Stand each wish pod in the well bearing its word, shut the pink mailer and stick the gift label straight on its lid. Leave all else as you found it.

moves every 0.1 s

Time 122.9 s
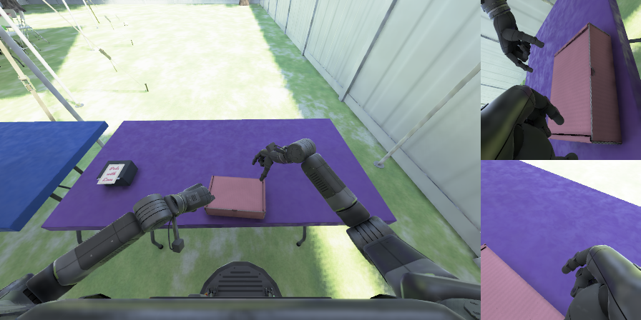C549 R522636357456587477470510595056t515498625i515596625m506543574r490541566l479539560e589611280 L464639321487590541413509452025t514481624i515425626m507457574r490460566l478461560e387608245 E500549

R548488518501483509500 L481507511510483498500
R546488518501484509500 L481506511510483499500
R547488517501484508500 L480506510510483500500
R547488518502483508500 L478506510511483500500
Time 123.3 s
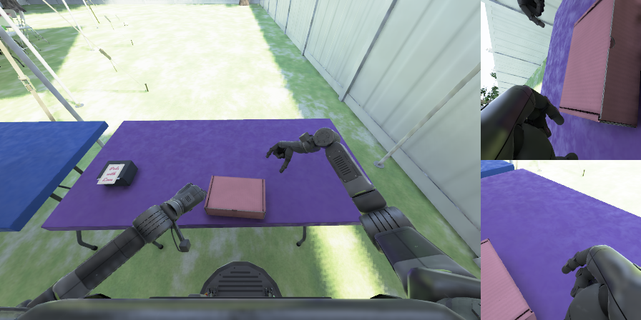C549 R538632363453583469452505587056t515498625i515596625m506543574r490541566l479539560e594604285 L457642325480585548424518437025t514481624i515425626m507457574r490460566l478461560e391613234 E500549

R547488518502483508500 L477506509511483500500
R540490515502485507500 L476506508512483500500
R523494508501491504500 L475506508512483500500
R507498502 L474505507513484500500
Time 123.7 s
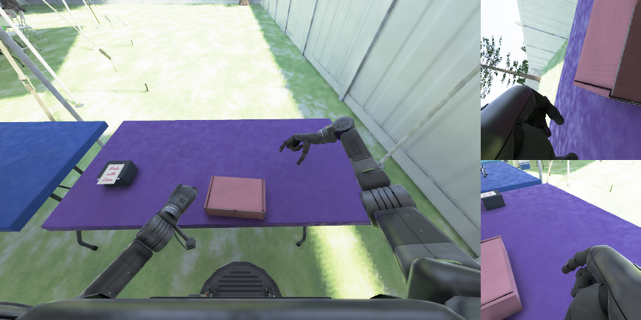C549 R555627369451578461434496575056t515498625i515596625m506543574r490541566l479539560e592594295 L446644329467577555443530424025t514481624i515425626m507457574r490460566l478461560e401619222 E500549

L473504507513485500500
R500499499 L471505505514485500500
L470505505514485500500
L468505505514486499500
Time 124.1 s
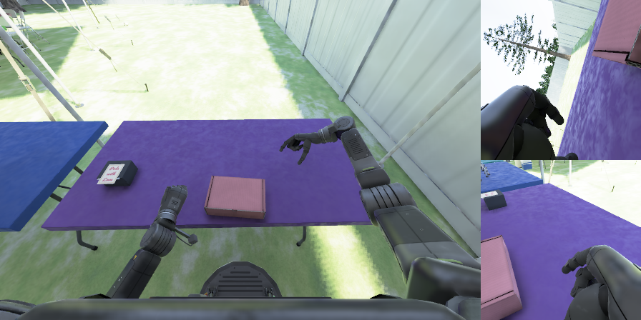C549 R555627369452578461433497575056t515498625i515596625m506543574r490541566l479539560e592594295 L436646332457568560457543420025t514481624i515425626m507457574r490460566l478461560e417624211 E500549

L465504505515486498500e553509486
L465504504514488497500e550507492
L469502503512491497500e546506498
L474502502510493496500e544506503
